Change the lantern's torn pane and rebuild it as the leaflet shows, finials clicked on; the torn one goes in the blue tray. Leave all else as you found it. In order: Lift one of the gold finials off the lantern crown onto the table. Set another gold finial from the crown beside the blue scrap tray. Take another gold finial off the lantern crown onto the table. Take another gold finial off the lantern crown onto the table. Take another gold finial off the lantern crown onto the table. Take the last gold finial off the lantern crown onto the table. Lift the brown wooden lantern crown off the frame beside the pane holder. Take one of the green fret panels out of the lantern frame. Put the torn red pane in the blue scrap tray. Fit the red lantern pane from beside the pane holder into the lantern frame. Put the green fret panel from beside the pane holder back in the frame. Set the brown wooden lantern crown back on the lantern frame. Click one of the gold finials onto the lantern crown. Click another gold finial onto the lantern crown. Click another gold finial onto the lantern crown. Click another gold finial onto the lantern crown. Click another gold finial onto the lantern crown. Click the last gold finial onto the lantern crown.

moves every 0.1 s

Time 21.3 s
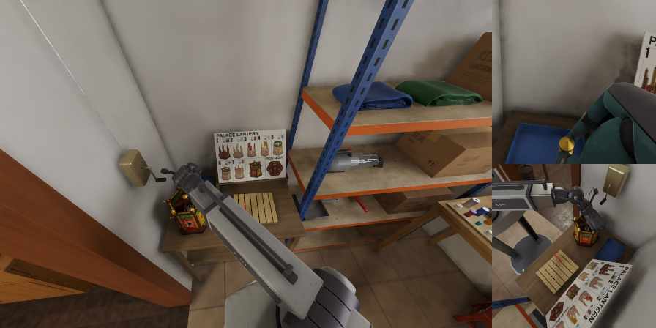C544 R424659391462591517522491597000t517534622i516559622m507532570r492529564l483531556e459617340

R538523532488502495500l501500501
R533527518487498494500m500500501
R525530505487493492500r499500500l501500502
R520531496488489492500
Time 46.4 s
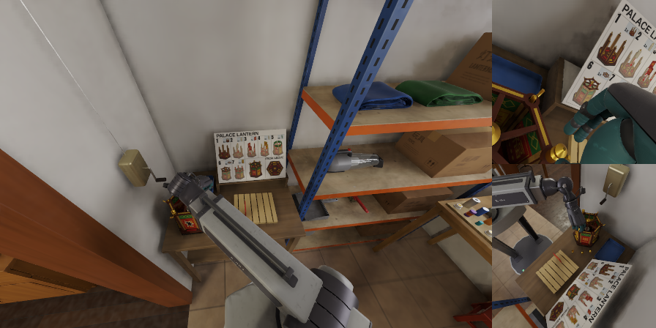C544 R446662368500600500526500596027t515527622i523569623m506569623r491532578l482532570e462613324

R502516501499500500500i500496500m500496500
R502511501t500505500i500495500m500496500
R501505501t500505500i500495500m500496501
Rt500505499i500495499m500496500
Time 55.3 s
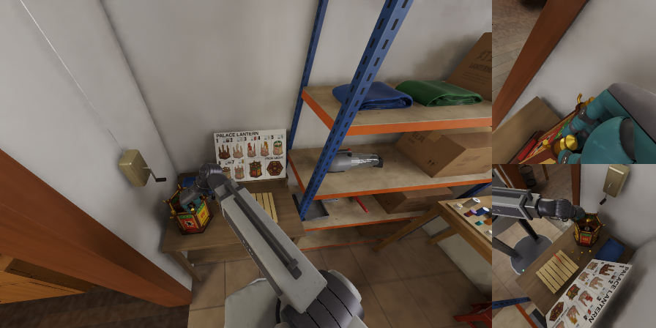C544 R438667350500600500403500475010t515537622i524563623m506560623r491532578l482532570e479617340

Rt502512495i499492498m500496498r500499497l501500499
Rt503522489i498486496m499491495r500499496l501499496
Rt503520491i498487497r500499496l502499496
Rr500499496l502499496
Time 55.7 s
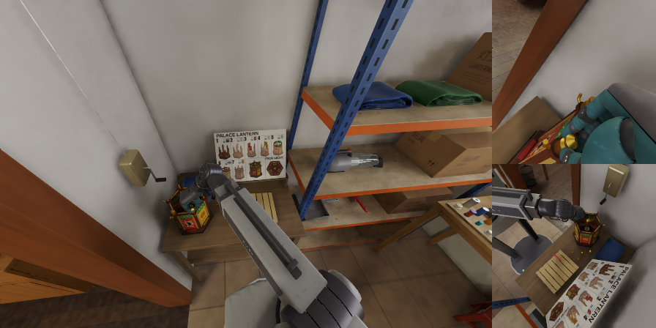C544 R438667350500600500403500475004t515539621i524562623m505555620r492531575l483531566e479617340

Ri498487496m500496498r500499496l501500496
Rr500499496l501499496
R501498501m501497499r500499496l501499496
R501495501r500499496l501500496
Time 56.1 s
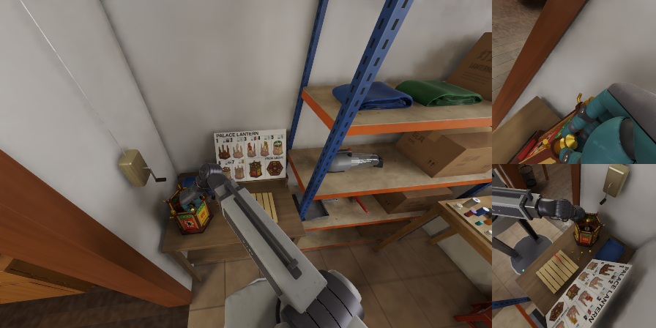C544 R438667350500600500403500475004t515539621i524562623m506555621r492529571l484530561e479617340

R501492501t503520490i497486496m500496498r500499496
R501490501t504523488i497484495m499494497r500499496
R501487501t503518491i497486496m500496498r500500496l500500498
R501485501r500500496
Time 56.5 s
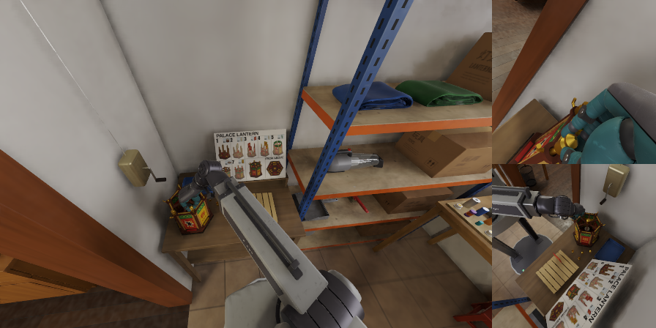C544 R438662350500600500403500475004t514540621i524562623m506555621r492529567l484530557e479614340

R501490501t503517492r500500496l500501499
hold
hold
hold
R506499513503499503500t503515493i498486496m500498499r500500498
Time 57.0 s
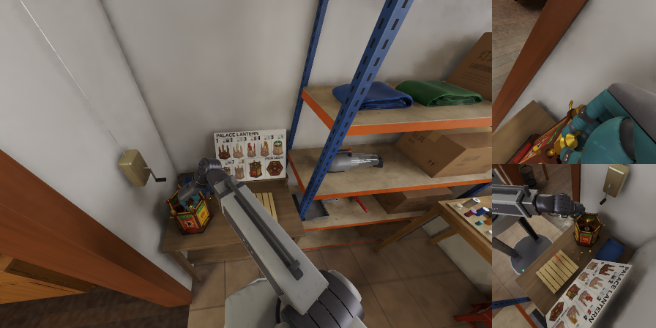C544 R438660350500600500403500475004t515540621i524563623m506556621r492529565l483531556e479612340

R512499526507499506500t503514495i498487497m500499500
R518500539510498509500t503512495i498488497
R521500546512498511500t503513495
R523500549513498510500t503512495i497490497m499500500
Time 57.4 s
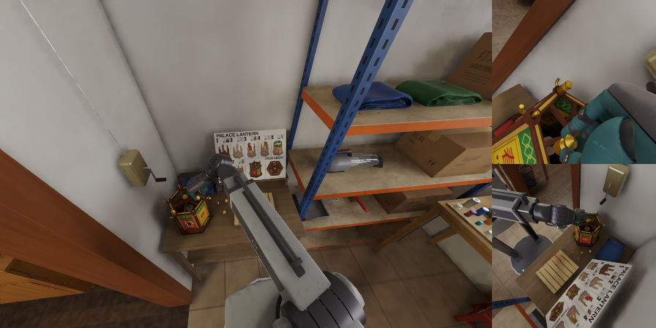C544 R443660362490599511404493472005t514539621i525562623m506556621r492529564l483531556e488613348

R525501549512498509500t503513494
R529501546510497507500t504515493i498489497m500499499
R533503538508497505500t504513494i498490497m501500500
R531518514505498503500t504514494i498489497
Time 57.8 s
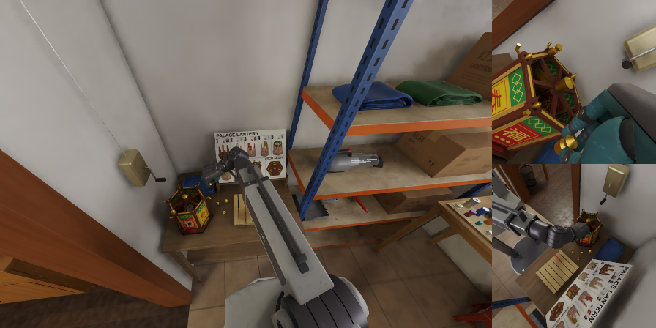C544 R455661384476593527407486466005t514539621i524562623m506556621r492529564l483531556e501617360

R526535490503498501500t503511495
R519543476501498498500t503510496i498489497m500501500
R513545473498498496500t503512495i498488497m500499500
R510545473495497494500t503514494i498487496
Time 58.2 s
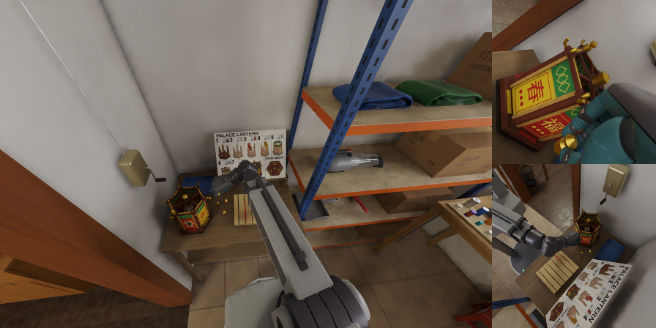C544 R463675378475593528408487463005t515539621i524562623m506556621r492529564l483531556e508630353

R508544474492497492500t503516493i498486496m500498499
R508545474490497490500
R507545475489497489500t504516493
R506541478489498489500
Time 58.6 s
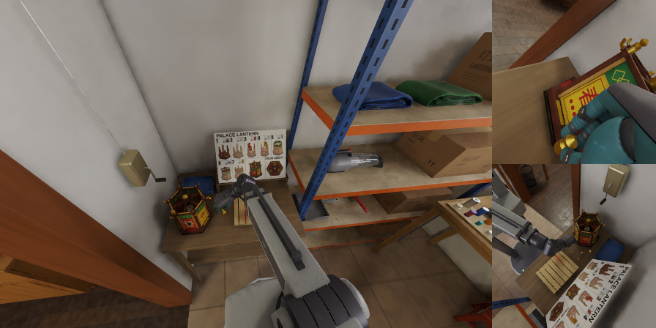C544 R467697364488598514409494460004t514540621i525562623m506556621r492529564l483531556e506643349

R505537482489498490500
R503531489491498492500
R502525496493499495500
R501518500496500497500
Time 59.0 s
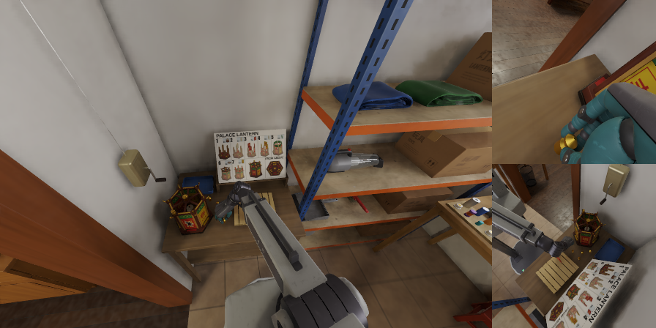C544 R469711358499600501409499458004t514540621i525562623m506556621r492529564l483531556e502653351

R501514501t504513495i497488497m500500501
R500507501t504510496i497489497m500501501
hold
Rt504512495i498488497
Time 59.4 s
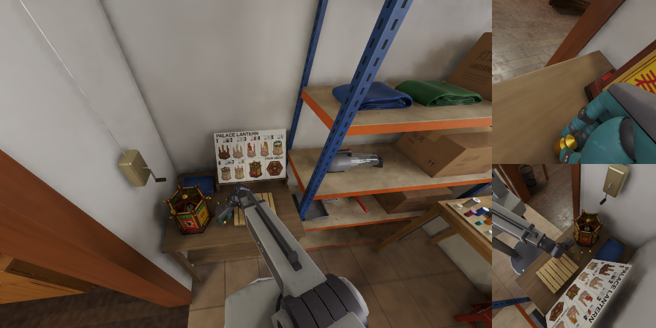C544 R469715358500600500409500458005t514539621i524562623m506556622r492529564l483531556e501656352

R501502501t504515494i498488497m500499500
Rt503512496i498490498
Rt501504499i499497499m500500499r500500499
R501501501t500499500i500501500m500501500r500500501l501500500
Ri500501500r499500500l500500499
Rt500499500i500501500m500502501r500500499l499500500
R500500501t501499500i500502500r500500499l500500501
R500499501t501497500i500503500m500505501l500500501
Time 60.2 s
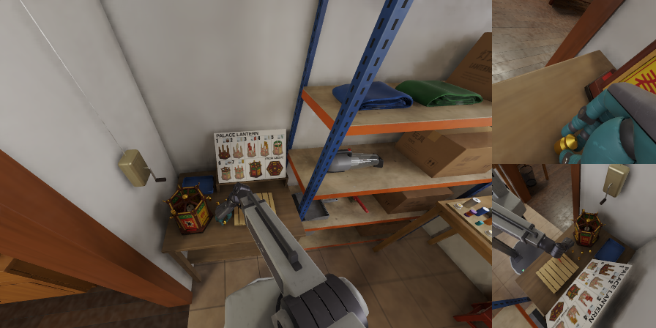C544 R469715358500600500409500458009t514537621i524564623m506557621r492528564l483531556e501656352

R501498501t501491500i500510500m500511501r500500503l501499504
R501494501t501490500i499507499m500510500l500500508
R501484501501500501500i499504499m500507500r499501508l500500506
R501472502503501503500i500499500l499501509
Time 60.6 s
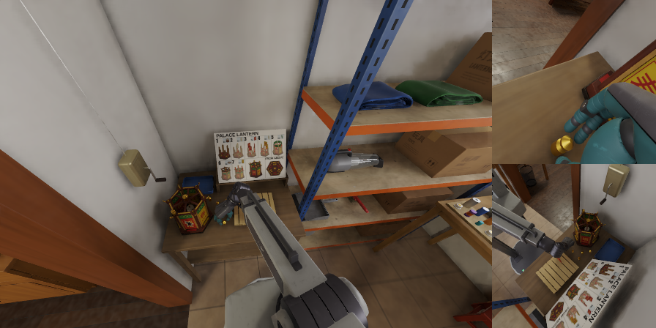C544 R469711359500600501409500458027t515527621i524572623m506568622r492529569l483531561e501653352

R500462509506502507500i500498501l500501505
R498456518509504510500r500501503l500501504
R497454524509505511500t500500501i500498500r500501503l500501502
R497454525509504511500r500501503l500501502
